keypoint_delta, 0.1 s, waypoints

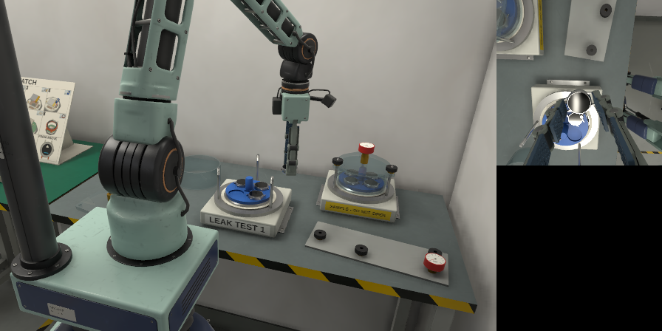R 116 394 890, 1 100 0, 0 0 -100, 48. Base. Camera 1437, 1 41 91, 100 -3 0

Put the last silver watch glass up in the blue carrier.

R451480521492500490504500506 B500500500
